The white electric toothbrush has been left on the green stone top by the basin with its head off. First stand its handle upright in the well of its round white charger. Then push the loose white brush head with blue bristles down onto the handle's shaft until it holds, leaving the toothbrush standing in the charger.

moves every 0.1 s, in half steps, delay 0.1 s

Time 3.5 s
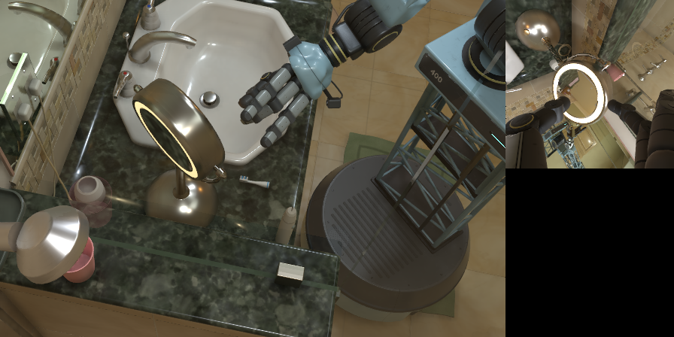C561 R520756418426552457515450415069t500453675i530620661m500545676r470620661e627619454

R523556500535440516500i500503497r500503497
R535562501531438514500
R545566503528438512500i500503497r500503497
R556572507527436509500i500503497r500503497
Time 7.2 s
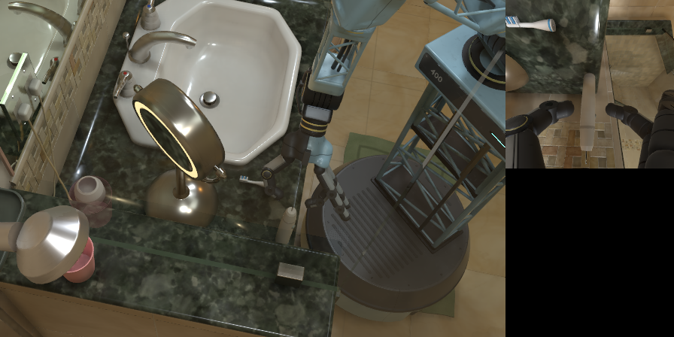C561 R550829404486580441597500477047t500464659i530623659m500534662r470622660e569660425

R490520452t500506499i500498501m500491497r500500499
R491516456t500511497i500495504m500483494r500496503
R494510467t500499500i500504497m500501499r500504496
Rt500496500i500509492m500508501r500505496
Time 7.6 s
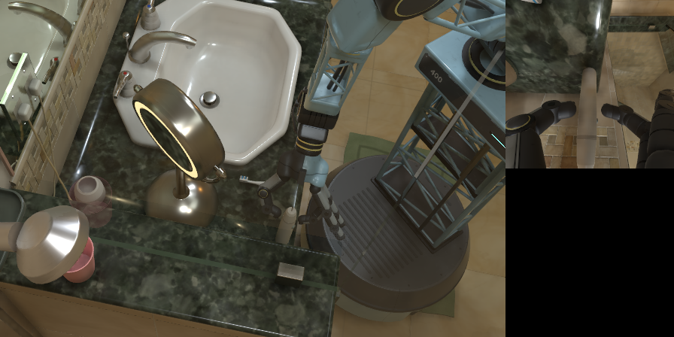C561 R548833394486580441597500477030t500470657i530616664m500523658r470616665e569664420

Rr500506495
Ri500505496r500505496
Rt500502500m500495500r500505496
Rm500495500
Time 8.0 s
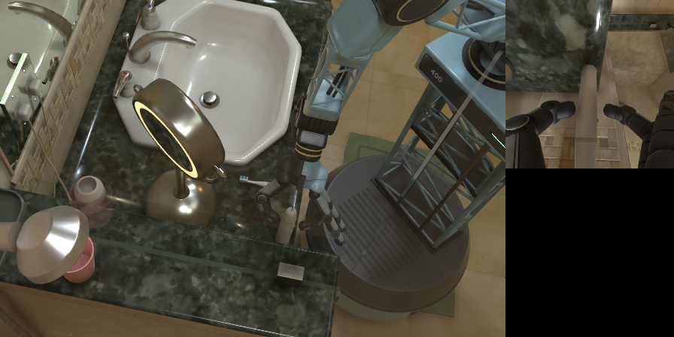C561 R548833393486580441597500477044t500465658i530624657m500532660r470623659e569664420

R500500500m500495500
Rt500504500m500495500
Rt500506500m500495500
Rm500495500
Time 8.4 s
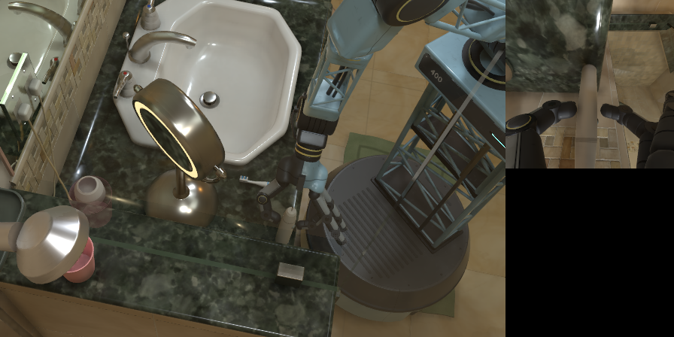C561 R548833393486580441597500477035t500468658i530625657m500526660r470623659e569664420

Rt500504500m500495500
Rt500504500m500495500
Rt500499500m500499500
Rt500502498i500497502m500495497r500500499
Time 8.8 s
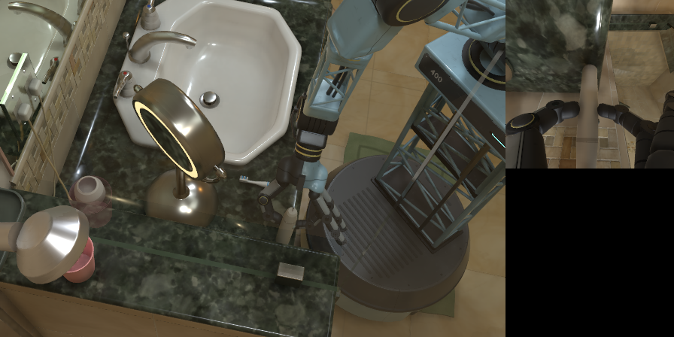C561 R548833393486580441597500477026t500472659i530625657m500522660r470623659e569664420

Rt500506496i500493506m500489494r500497503
Rt500510494i500493506m500484491r500493505
R500490500i500492506r500492506
R501476502t500511495i500492506m500483492r500492506
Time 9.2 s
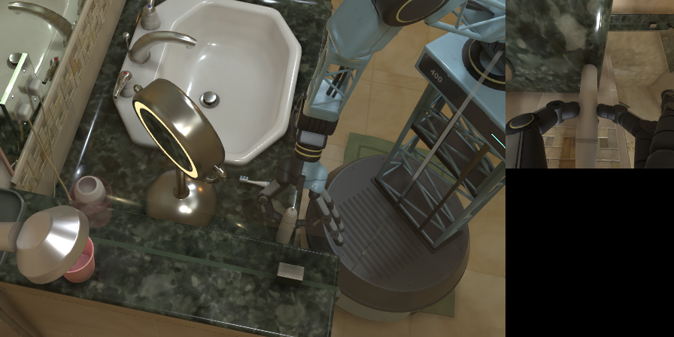C561 R548833393486580441597500477024t500473657i530619662m500520659r470617664e570663420

R502462507t500510496i500492506m500485493r500492505
R503454513t500506498i500492505m500490497r500492505
R501460513i500492505r500492505
R500476506t500507497i500492505m500488495r500492505
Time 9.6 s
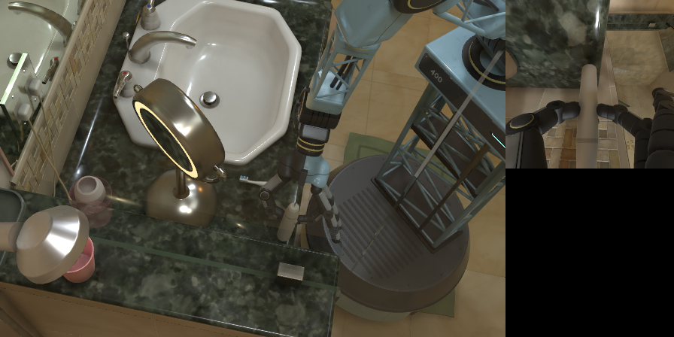C561 R548826395486580441597500477024t500473658i530608669m500520660r470607670e575656424

Rt500508496i500492505m500487493r500493504
Rt500510496i500492504m500485492r500496502
Rt500511495i500496502m500483491r500498501
R497498505501500498500t500512495i500497501m500481490r500498501
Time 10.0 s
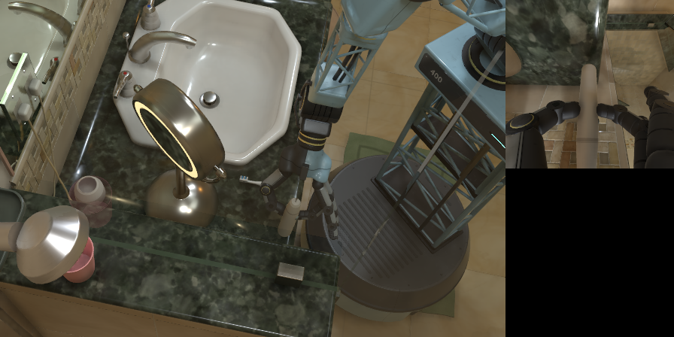C561 R548824395486580441597500477024t500473658i530598675m500520660r470599675e575655424

R482494520501504496500i500497501
R465490540502506492500
R446484562505510489500t500512494i500498501r500499500
R433480575506512487500e496486547
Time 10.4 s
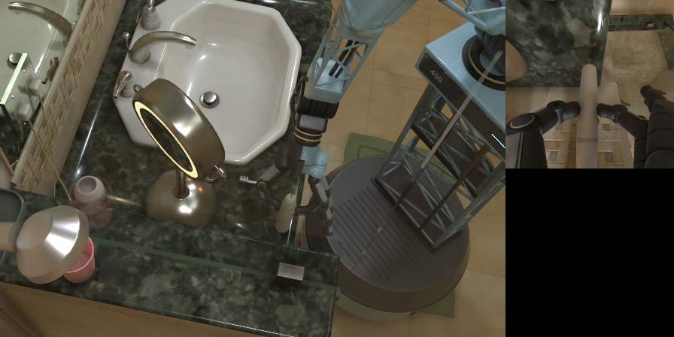C561 R542823402487581443596496473024t500473658i530595676m500520660r470598675e574653430

R424478583506514485500r500499500
R423478587507516483500i500499500r500497501
R421478589508516484500
R423478587508516484500
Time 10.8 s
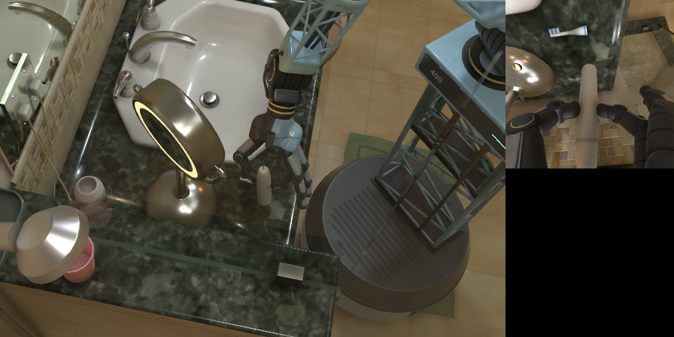C561 R529819417490584447592488464024t500473658i530594676m500520660r470596676e573652439

R420478584506514485500
R416480581506512487500
R411484580504508491500
R407488571502504494500
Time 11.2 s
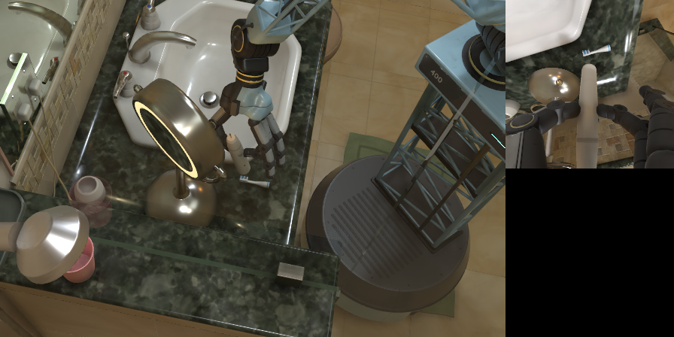C561 R513815434494587451587481455024t500473658i530594676m500520660r470595676e568655442

R401492563500498500500
R396494557497494503500
R392498550494488509500
R389502543493484513500
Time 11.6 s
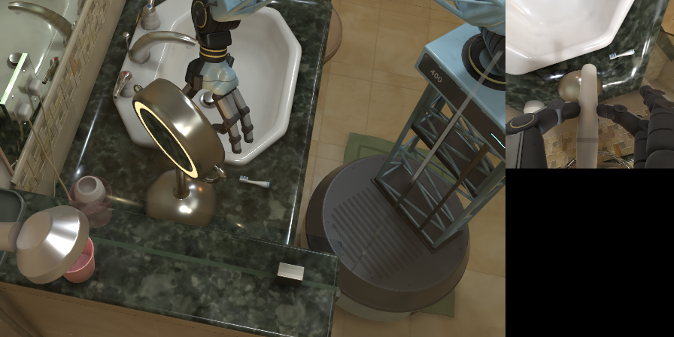C561 R493813447496587451588479457024t500473658i530594676m500520660r470595676e559665448

R385506536492482514500
R385506530490480516500
R384506515487480517500
R384506502487482517500
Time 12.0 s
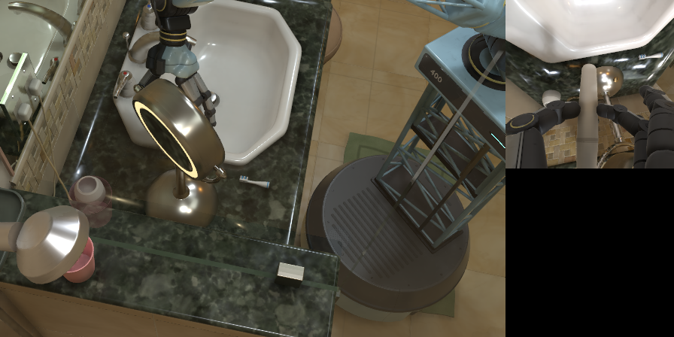C561 R470814453497583445595485471024t500473658i530594676m500520660r470595676e548679456

R389506475486486513500
R397504450487490509500
R407504428486494505500
R416502418488498505500
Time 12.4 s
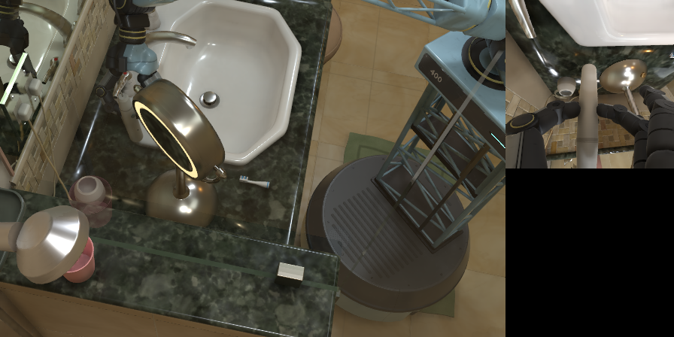C561 R449815447497579438598489482024t500473658i530594676m500520660r470595676e540697460

R424502414492504506500
R431502416499510510500
R447500428505512512500e499508465
R461500444507512512500
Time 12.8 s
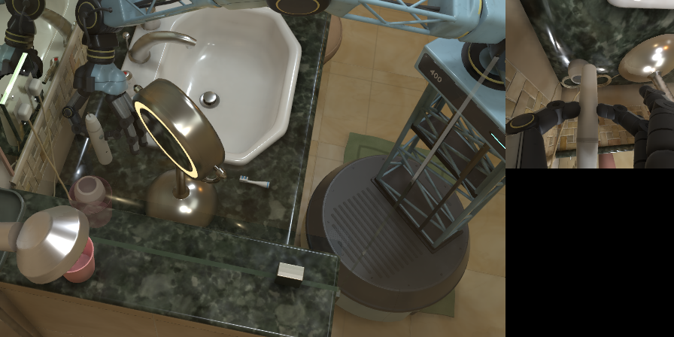C561 R434816431493577436598492481024t500473658i530594676m500520660r470595676e537706455

R477498469
hold
hold
hold
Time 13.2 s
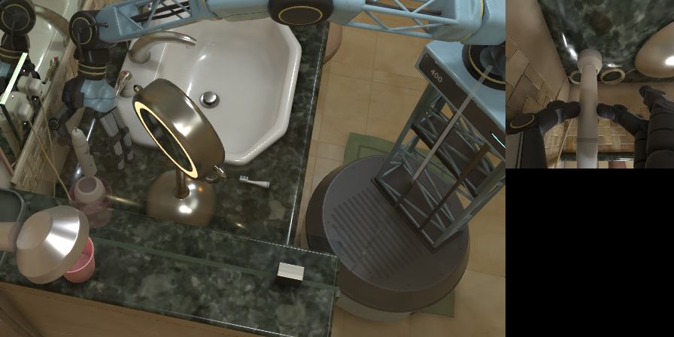C561 R430816426488578438597497476024t500473658i530594676m500520660r470595676e538705452

hold
hold
hold
hold
R499502481
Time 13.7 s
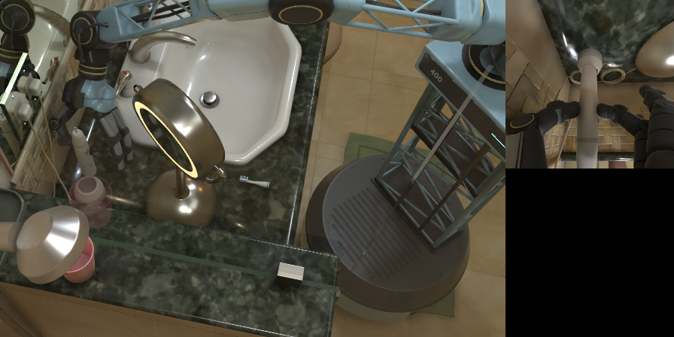C561 R430816426487578438597497476024t500473658i530594676m500520660r470595676e538705452

R495506464502500501500
R496514460
R498522475
R500526492
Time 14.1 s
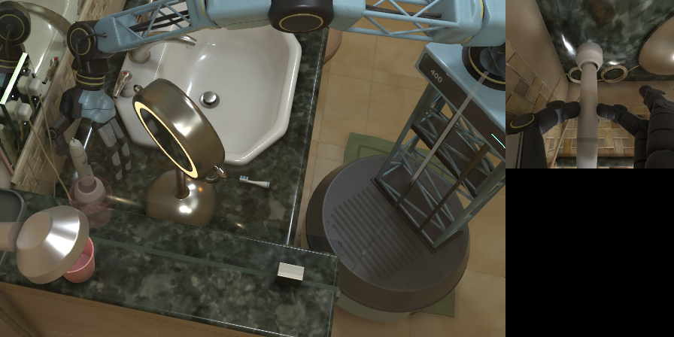C561 R429819419487578439597497476024t500473658i530594676m500520660r470595676e538708448

R498528499
R500530500
R500528500
R500516500
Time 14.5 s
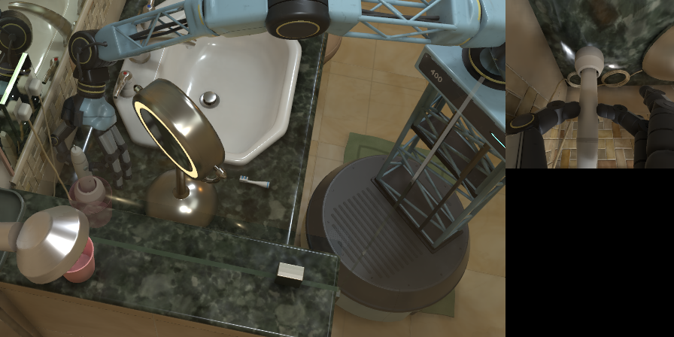C561 R429825419487578439597497476024t500473658i530594676m500520660r470595676e537712449

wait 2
Rt500509496m500485492
Rt500503499m500495498
Rt500499500m500500501
Rm500501500
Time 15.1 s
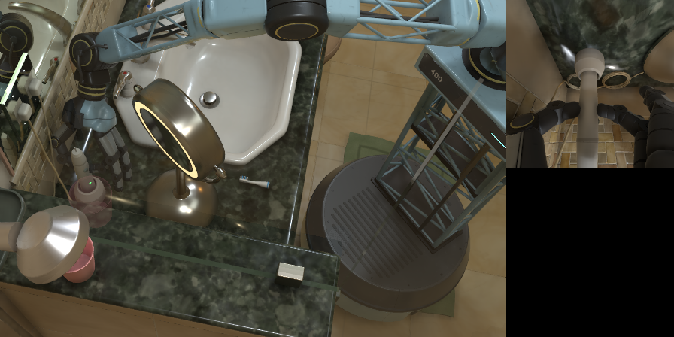C561 R429826419487578439597497476024t500473658i530594676m500520660r470595676e537712449

Rt500499500
Rt500499500m500501499
Rt500496500m500503500
Rt500493500i500510495m500509499r500510495
Rt500491500i500517491m500511500r500517491
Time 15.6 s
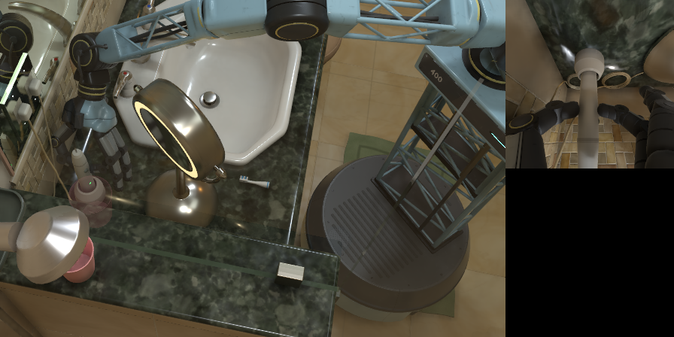C561 R429826419487578439597497476030t500470658i530594676m500524661r470595676e537712449

Rt500494500i500517491r500517490
Rt500497500i500516490r500516489
Ri500514490r500514489
Ri500511491r500511492
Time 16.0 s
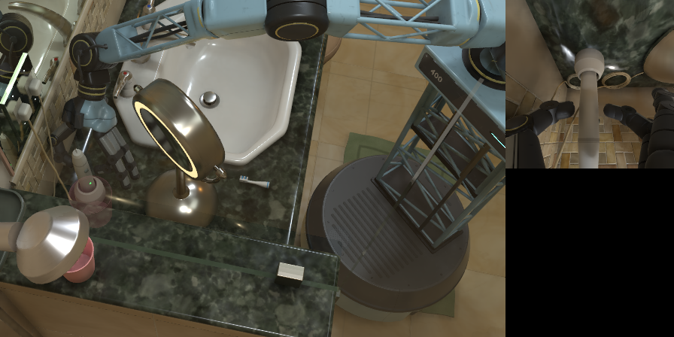C561 R429826419487578439597497476046t500464658i530615665m500533660r470615664e537712449

Rt500501500r500507495
hold
Ri500505496
Ri500503497
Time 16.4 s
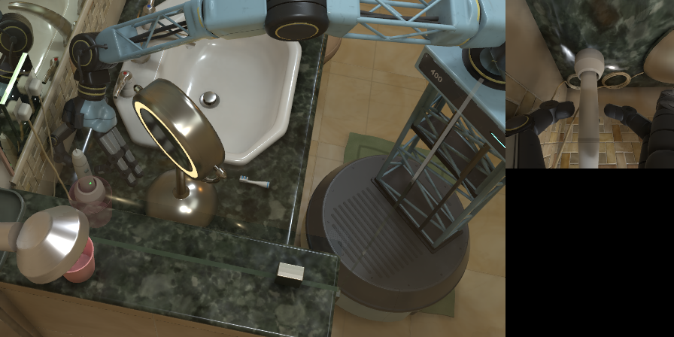C561 R429826419487578439597497476046t500464658i530620661m500533660r470624657e537712449

Ri500504496
R504498516i500501499
R510496540i500501499
R523494568502504501500
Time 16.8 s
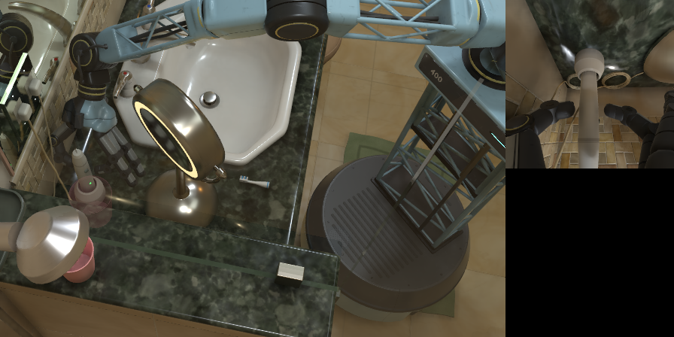C561 R429826421487578439597497476046t500464658i530624657m500533660r470624657e537711450

R540496585504508499500
R559500590507514496500t500502500m500496500
R576506588509518488500t500505500m500495500e523428514
R589502577509522482500t500509500m500495500
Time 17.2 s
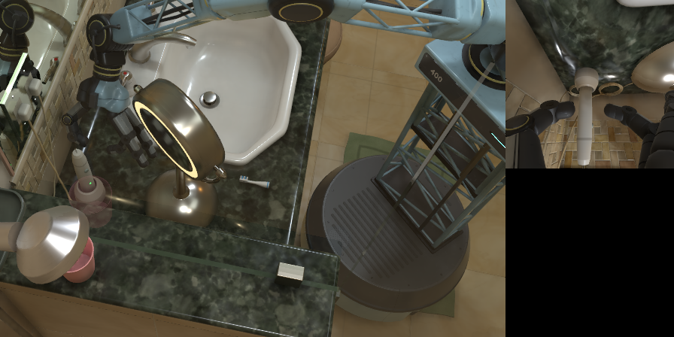C561 R438825438484580442595497469043t500465658i530624657m500532660r470624657e540699454

R601496566509526475500t500506500m500495500
R606492553509528473500t500504500m500495500
R609494541510530472500t500499500m500498499
R606498528511532474500t500503498i500496504m500492497r500498502
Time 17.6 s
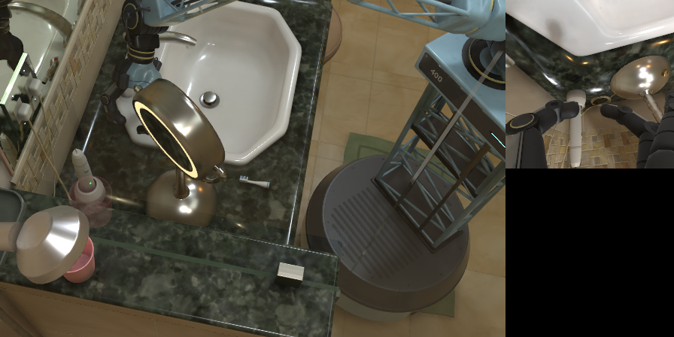C561 R458825451486585450586486452031t500472658i530624657m500526660r470624657e546685452

R600506512511534476500t500501500i500501500m500499500r500500499
R595512494512534478500t500501499i500499500m500497499r500500499
R588518480513536481500t500501501i500501499m500503502r500502498
R585520469515536483500i500502498m500502501r500503497
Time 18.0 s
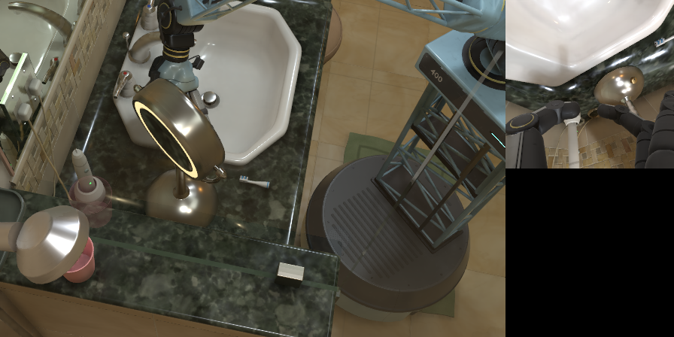C561 R478826453488590458569478431027t500473657i530622660m500522659r470620661e553675443

R584522464514536485500i500505496r500503497
R581522466516536486500r500505496
R581522466516536486500i500502498
R581522466514538485500r500505496
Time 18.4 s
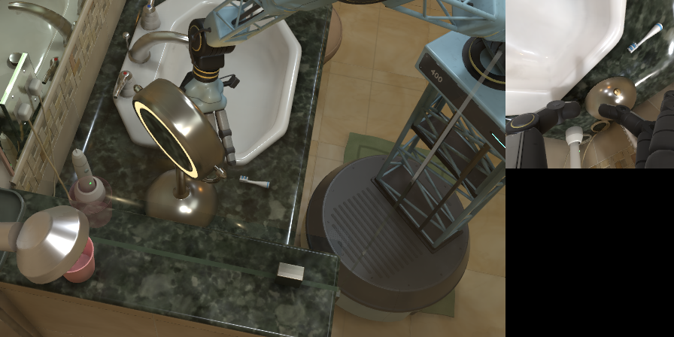C561 R494831447487595471547480414028t500473658i530625657m500524660r470621660e560670429

R581522466514538485500r500504497
R581522468514538485500r500502498
R580522465514536485500
R581524468514536485500
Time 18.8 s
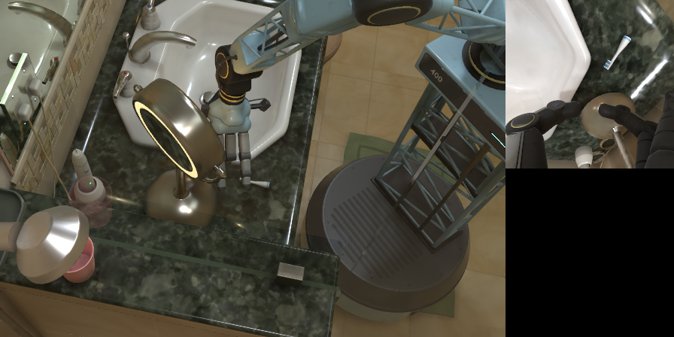C561 R510835441489598483520485403028t500473658i530625657m500524660r470624658e567668416

R581524468516536486500
R580522470516536488500
R577522469514534487500
R567518474511530489500
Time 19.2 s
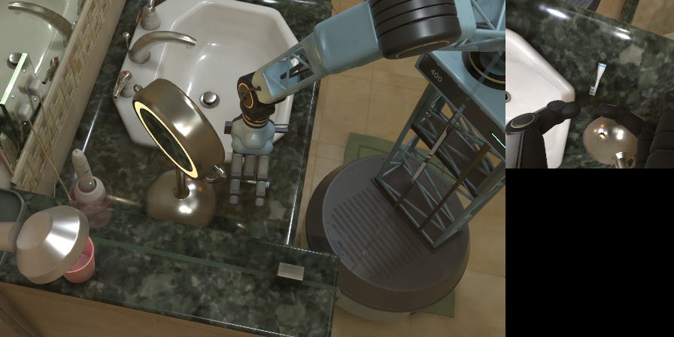C561 R526839434495600494494494400028t500473658i530625657m500524660r470623659e576670401

R551516480509524490500
R533510486506516493500
R516506494
hold
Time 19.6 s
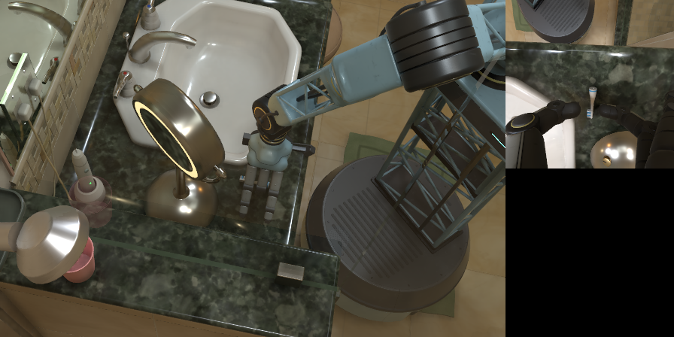C561 R535842430500600500479500402028t500473658i530625657m500524660r470623659e580673393

hold
hold
hold
R499516498
R496534493500498500500e479526501
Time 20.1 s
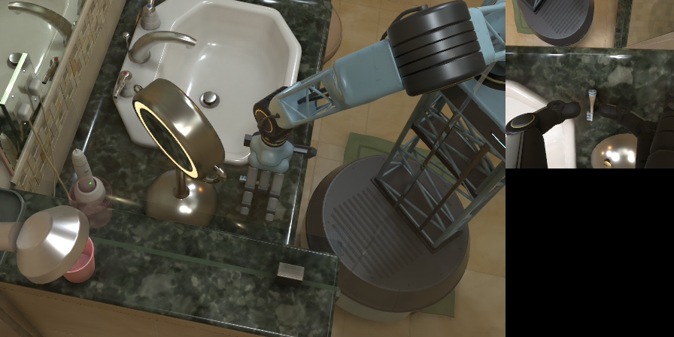C561 R536842431500600500479500402028t500473658i530625657m500524660r470623659e580673393

R492548490500496500500e473536499
R492548490500496500500e473536499
R496540493e477530500
R499530498
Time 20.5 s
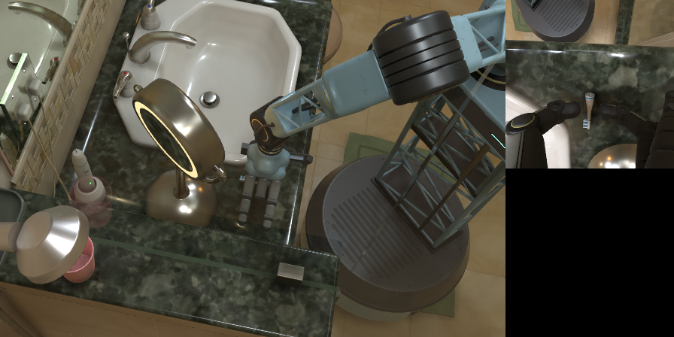C561 R534851429500600500481500402028t500473658i530625657m500524660r470623659e575681393

R498522499
R500516500
hold
hold
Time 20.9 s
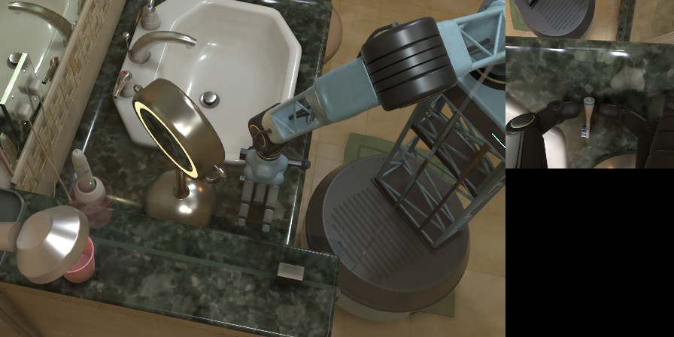C561 R534855429500600500481500402028t500474657i530625657m500524659r470623659e573683393

Rt500503501m500497501r500502498
Rt500504501m500496501
Rm500496501
Rt500504501m500495501
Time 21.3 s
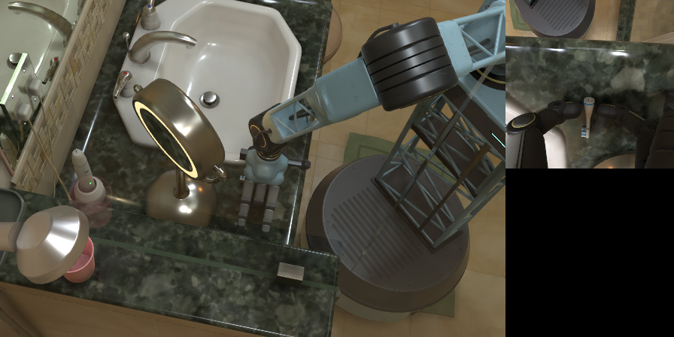C561 R534855429500600500481500402022t500476657i530625657m500521660r470622659e573682393

hold
Rm500495500
Rt500503500m500495500
Rm500495500
